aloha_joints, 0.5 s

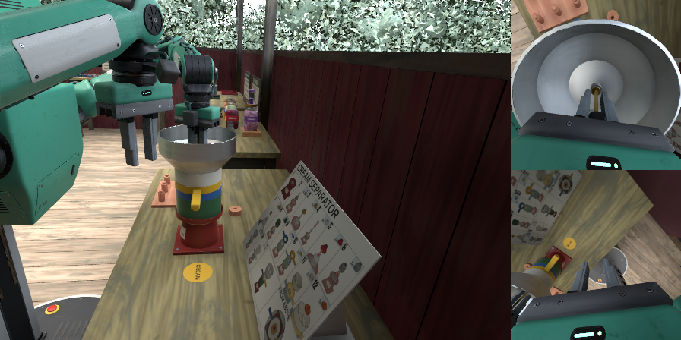R joints 129 61 -94 119 -58 107 -78, 416 -287 362, 0 0 -100, -63 -78 0, 27. L joints 120 19 -101 102 118 -84 140, 498 0 278, 0 0 -100, 88 -48 0, 19. Torso joints 496. Base. Camera 532 -791 537, 15 92 -37, 99 -13 6
[2.097, 0.327, -1.757, 1.772, 2.053, -1.473, 2.446, 0.17, 2.247, 1.060, -1.632, 2.083, -1.015, 1.863, -1.367, 0.25, 0.496, 0.000, 0.000, 0.000]

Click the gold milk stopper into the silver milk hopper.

[2.059, 0.323, -1.781, 1.784, 2.019, -1.443, 2.453, 0.00, 2.243, 1.056, -1.635, 2.072, -1.018, 1.863, -1.373, 0.25, 0.495, 0.000, 0.000, 0.000]
